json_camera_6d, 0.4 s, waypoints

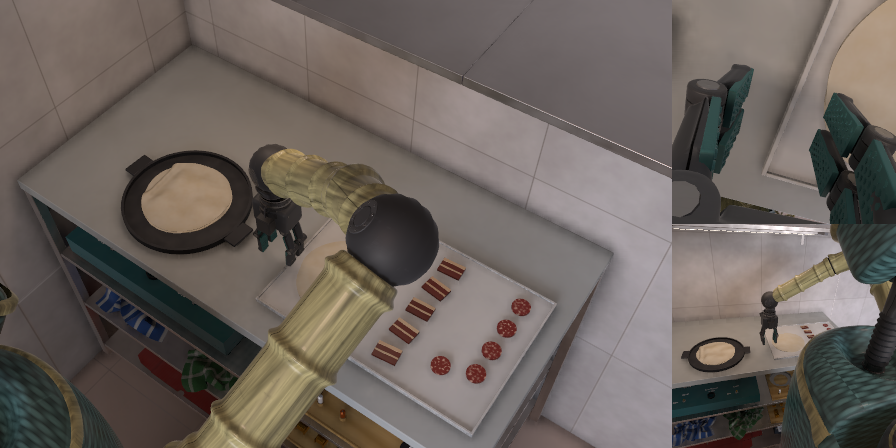R -111 43 1588, 1 62 78, 84 42 -34, 55. Camera 1340, -1 -62 -78
{"arm": {"position": [-0.111, 0.043, 1.588], "rotation": [0.539, -0.661, 0.521, 0.842, 0.419, -0.339], "gripper": 0.055}}

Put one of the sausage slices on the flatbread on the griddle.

{"arm": {"position": [0.010, 0.116, 1.527], "rotation": [0.540, -0.659, 0.524, 0.842, 0.417, -0.343], "gripper": 0.055}}
